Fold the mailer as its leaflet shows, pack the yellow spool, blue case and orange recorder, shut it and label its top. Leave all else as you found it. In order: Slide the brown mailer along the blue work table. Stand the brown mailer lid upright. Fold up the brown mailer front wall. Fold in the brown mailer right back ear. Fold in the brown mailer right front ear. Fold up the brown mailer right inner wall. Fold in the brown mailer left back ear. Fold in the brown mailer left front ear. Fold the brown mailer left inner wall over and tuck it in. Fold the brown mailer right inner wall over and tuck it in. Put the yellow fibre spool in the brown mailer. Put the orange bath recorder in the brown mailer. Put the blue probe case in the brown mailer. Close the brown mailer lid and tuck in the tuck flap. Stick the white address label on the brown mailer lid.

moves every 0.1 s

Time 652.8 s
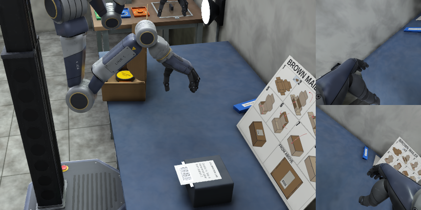C533 R522669530500600500599500516067t515506625i521588626m504589626r488589622l472590609e440669515 L517646645500600500401500484094t515508624i521399625m504398625r488399622l472399604e448656662

B546484516
B540486515
B534489512
B526491509
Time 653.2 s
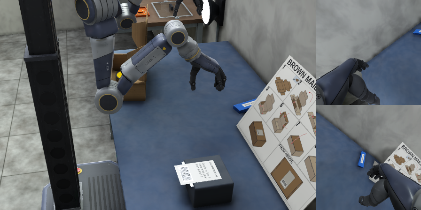C533 R542669532500600500598500520067t515506625i521588626m504589626r488589622l472590609e461669514 L533646647500600500402500480094t515508624i521399625m504398625r488399622l472399604e463656660

B517494506
B508497503
hold
hold
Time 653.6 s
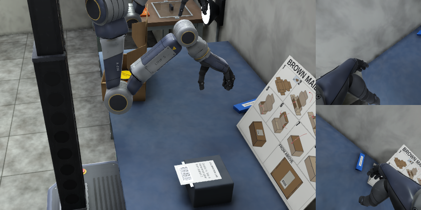C533 R548669532500600500598500521067t515506625i521588626m504589626r488589622l472590609e467669514 L537646648500600500402500479094t515508624i521399625m504398625r488399622l472399604e467656660

hold
hold
hold
hold
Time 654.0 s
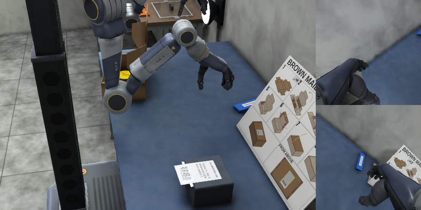C533 R547669532500600500598500521067t515506625i521588626m504589626r488589622l472590609e467669513 L536646648500600500402500479094t515508624i521399625m504398625r488399622l472399604e467656660

hold
R498499500
hold
hold
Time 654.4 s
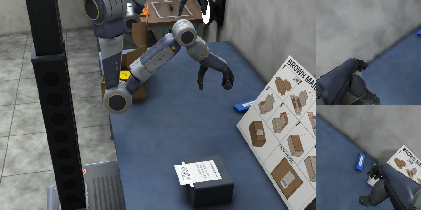C533 R547669532500600500598500521067t515506625i521588626m504589626r488589622l472590609e467669513 L536646648500600500402500479094t515508624i521399625m504398625r488399622l472399604e467656660

R504502502500505500500
R512505507500513500500
R516506510500518500500
R517507510500519500500
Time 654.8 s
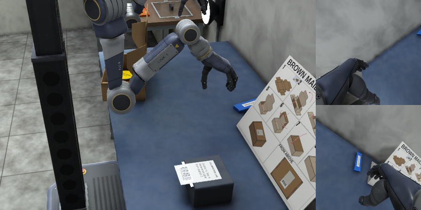C533 R552670535500600500600500505067t515506625i521588626m504589626r488589622l472590609e470669512 L536646648500600500402500479094t515508624i521399625m504398625r488399622l472399604e467656660

R517507510500519499500
R517507510500519499500
R517507511500519500500
R517507510500519500500
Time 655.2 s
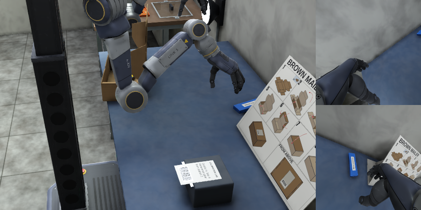C533 R560674540500600500597500477067t515506625i521588626m504589626r488589622l472590609e480667511 L536646648500600500402500479094t515508624i521399625m504398625r488399622l472399604e467656660

R517507510500519500500
R517507510500519500500
R517506510500519499500
R517506510500518499500
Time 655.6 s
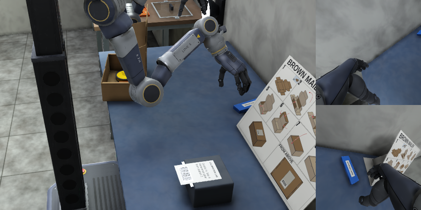C533 R568677544500600499586500450067t515506625i521588626m504589626r488589622l472590609e491663513 L536646648500600500402500479094t515508624i521399625m504398625r488399622l472399604e467656660

R517507511501518500500
R517507510501519500500
R517507510500519499500e526485514
R517506510500519499500
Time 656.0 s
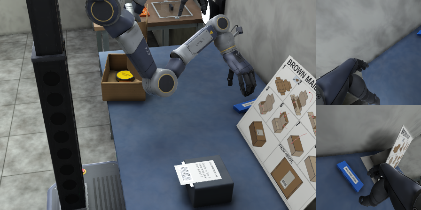C533 R576681549500600500569500428067t515506625i521588626m504589626r488589622l472590609e502657519 L536646648500600500402500479094t515508624i521399625m504398625r488399622l472399604e467656660

R516506510500519500500
R516507510500519500500
R512505507500514500500
R505501503
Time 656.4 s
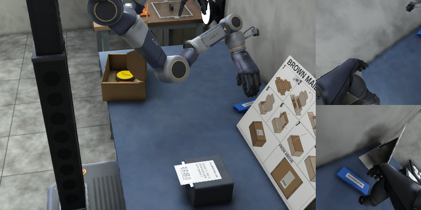C533 R583683553500600499548500412067t515506625i521588626m504589626r488589622l472590609e511651528 L536646648500600500402500479094t515508624i521399625m504398625r488399622l472399604e467656660

hold
hold
hold
R499500500
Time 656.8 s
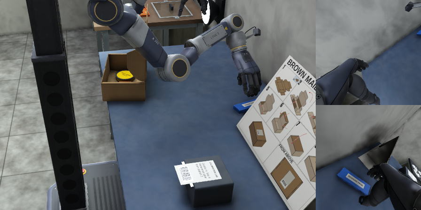C533 R583683553500600500547500412067t515506625i521588626m504589626r488589622l472590609e511650528 L536646648500600500402500479094t515508624i521399625m504398625r488399622l472399604e467656660

R502504500
R514518498
R522530497501501499500
R517530498
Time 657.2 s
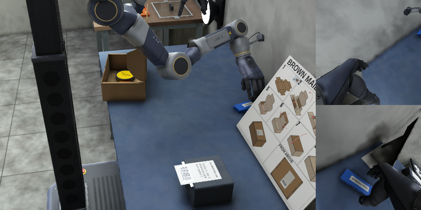C533 R588691553500600500547500412067t515506625i521588626m504589626r488589622l472590609e513649530 L536646648500600500402500479094t515508624i521399625m504398625r488399622l472399604e467656660

R508523499
R502518499
R500515499
R499508499
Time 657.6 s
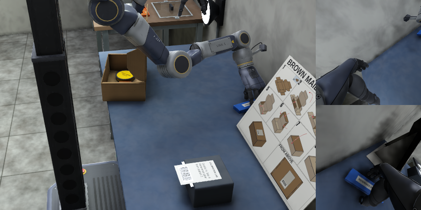C533 R591700553500600500547500412067t515506625i521588626m504589626r488589622l472590609e513649531 L536646648500600500402500479094t515508624i521399625m504398625r488399622l472399604e467656660

R499502499500500500500
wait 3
Rm499500500
hold
R498498499
hold
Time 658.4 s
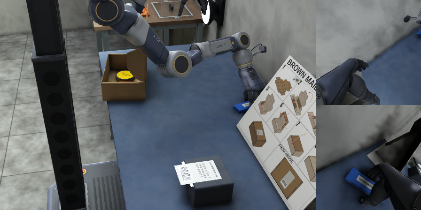C533 R590700553500600500547500412067t515506625i521588626m504588626r488589622l472590609e513649531 L536646648500600500402500479094t515508624i521399625m504398625r488399622l472399604e467656660

hold
Ri500502500m500499500
Rt500504500i500498500m501495500r500496500l500495500
hold
Rt500504500m500495500r500495500l500496500
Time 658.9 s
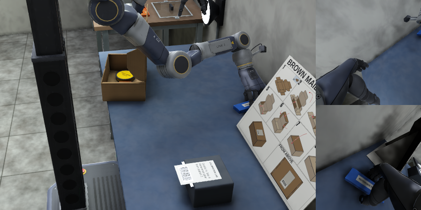C533 R590700553500600500547500411061t515509625i521586626m504584626r488586622l473585609e512649531 L536646648500600500402500479094t515508624i521399625m504398625r488399622l472399604e467656660

Rt500504500i500497500m500495500r500495500l500495500
Rt500504500m500495500r500495500l500495500
Rt500504500i500497500m500495500r500495500l500495500
Rt500504500i500497500m500495500r500495500l500495500
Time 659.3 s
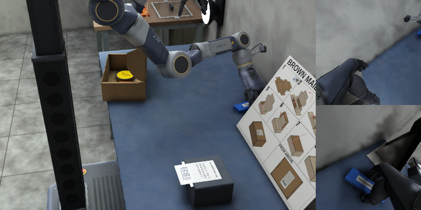C533 R590700553500600500547500412052t516513625i521583626m504578626r488579622l473579609e512649531 L536646648500600500402500479094t515508624i521399625m504398625r488399622l472399604e467656660

R499500500t499504500i500497500m500494500r500495500l500495500
Rt499504500i500496500m500494500r500495500l500495500
Rt500504500i500496500m500494500r500494500l500495500
Rt500504500i500495500m500494500r500494500l500495500
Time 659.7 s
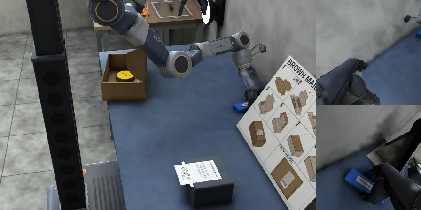C533 R590700553500600500547500412043t515517625i521579626m504572626r488573622l473573609e513649531 L536646648500600500402500479094t515508624i521399625m504398625r488399622l472399604e467656660

Rt500500499i500494500m500499500r500494500l500495500
Ri500494499m500500499r500494500l500495500
Ri500493499r500499500l500495500
Rt500501500i500494499l500495500
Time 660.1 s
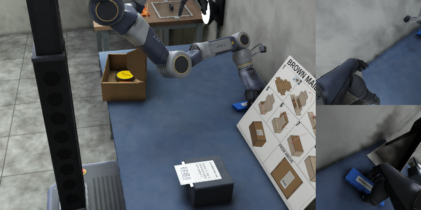C533 R590700553500600500547500412040t515515624i521571625m504571625r488569622l473566609e513649532 L536646648500600500402500479094t515508624i521399625m504398625r488399622l472399604e467656660

Ri500496500l500495500
Rt500507500i500499500m500499500r500498499l500503500
Rt501516498i500496499m500497499r500497499
Rt502523496i500491498m500495499r500497499
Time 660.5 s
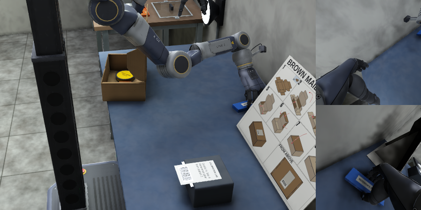C533 R590700553500600500547500412038t515518624i521571625m504570625r487569622l473568609e513649532 L536646648500600500402500479094t515508624i521399625m504398625r488399622l472399604e467656660

Rt501522495i500489497m500495498
Rt501522495i500487497m500493498r500496499l500498500
hold
Rt500522495
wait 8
R499488499
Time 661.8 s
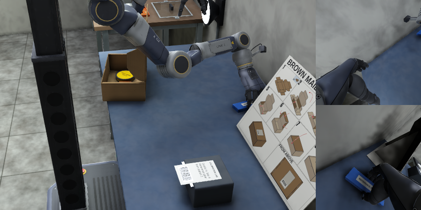C533 R590700553500600500547500412037t516519624i521571625m504570625r487569622l473566609e512649531 L536646648500600500402500479094t515508624i521399625m504398625r488399622l472399604e467656660

R499476499
R499468499
R499465500
R499461500e511489498
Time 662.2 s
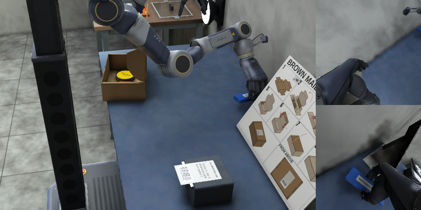C533 R590688553500600500547500411037t516519624i521571625m504570625r487569622l473566609e514647531 L536646648500600500402500479094t515508624i521399625m504398625r488399622l472399604e467656660

R497461499500499500500
R488474495500492500500
R477490491500485500500
R471498488500481500500t499522495i499487497r501496499
